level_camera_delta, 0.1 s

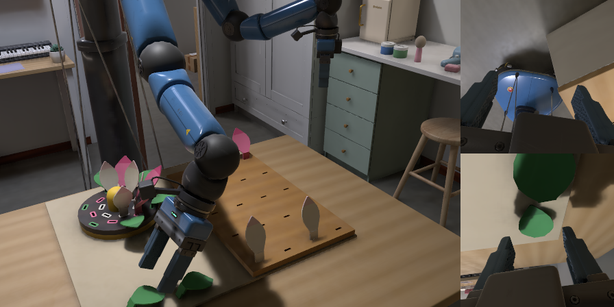R -140 521 586, -48 81 -33, 57 0 -82, 62. L 271 421 1320, 0 100 0, -19 0 -98, 94. Base. Camera 581, -1 45 89, 100 3 0

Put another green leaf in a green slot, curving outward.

R498501500500500500500 L499500500 B500500500
